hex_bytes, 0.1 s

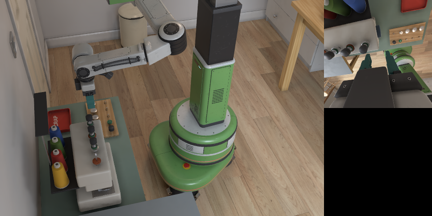R -283 1078 1181, 0 100 0, -25 0 97, 43. Base. Camera 2128, 0 69 73, 100 0 0

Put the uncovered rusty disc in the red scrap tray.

8186CF7D88008008008AD800800800
